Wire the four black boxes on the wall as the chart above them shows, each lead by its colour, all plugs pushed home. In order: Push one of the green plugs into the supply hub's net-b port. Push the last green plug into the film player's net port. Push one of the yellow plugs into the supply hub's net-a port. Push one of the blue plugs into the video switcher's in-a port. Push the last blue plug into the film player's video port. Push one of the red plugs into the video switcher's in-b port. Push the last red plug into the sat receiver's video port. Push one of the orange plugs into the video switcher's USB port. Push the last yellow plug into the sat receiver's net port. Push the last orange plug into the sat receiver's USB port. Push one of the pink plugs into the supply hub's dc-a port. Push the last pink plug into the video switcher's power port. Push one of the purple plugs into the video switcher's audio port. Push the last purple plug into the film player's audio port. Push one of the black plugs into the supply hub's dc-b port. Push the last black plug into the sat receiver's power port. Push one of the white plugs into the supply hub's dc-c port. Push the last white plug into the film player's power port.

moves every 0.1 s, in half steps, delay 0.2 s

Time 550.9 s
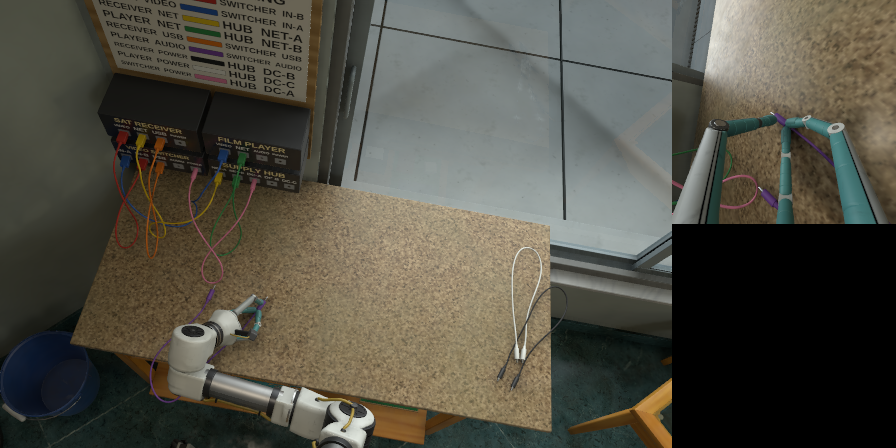C564 R478849360541575552454566440011t500481699i508505700m496506699e529795281

Ri500499500m497498501
Ri500499500m499499500
Ri501501500m500501500
R499496499t500501500
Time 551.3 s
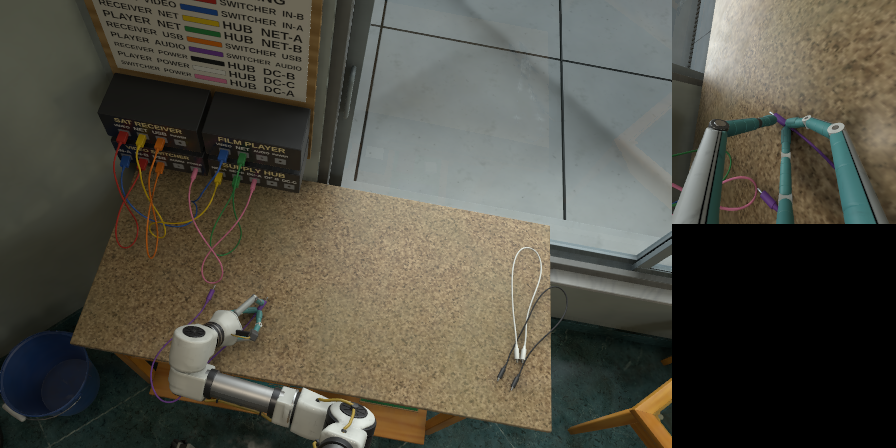C564 R478849360541575552454566440011t500481699i508505700m495506699e529795281

R499492499t500502500
R499482499t500503500
R496472499t500504500
R489456498500498500500i504502500m494502500
